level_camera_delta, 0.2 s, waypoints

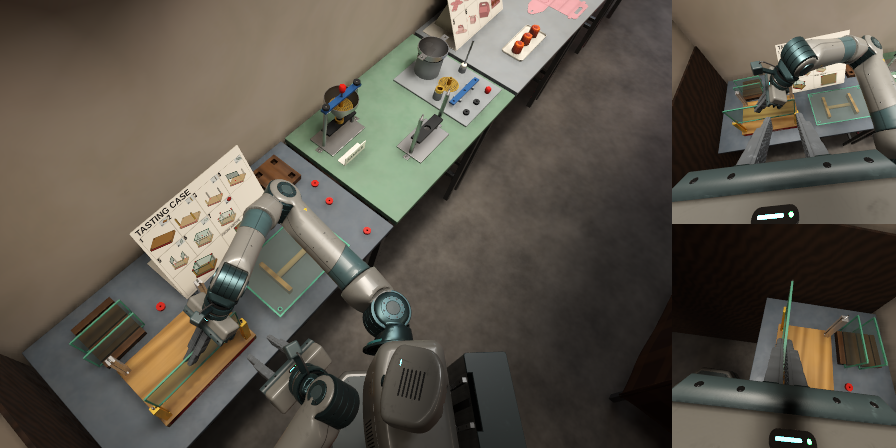R -288 1185 264, -42 77 -48, -76 0 66, 4. L -92 983 236, -52 71 48, 68 0 74, 45. Base. Camera 1437, 5 87 48, 100 -6 0

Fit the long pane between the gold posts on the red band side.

R500545500500500500496 L500500500500500500500 B500500500
